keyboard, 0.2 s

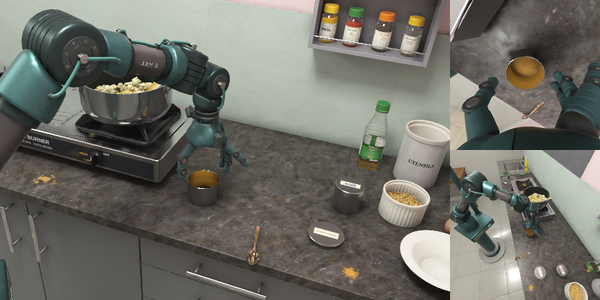R -13 657 967, 0 100 0, 87 0 49, 101, tips 0 -61 144, 35 102 129, 12 59 147, -12 59 147, -35 102 129. Camera 749, 3 53 85, 100 -6 0

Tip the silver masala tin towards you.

> d1 f4
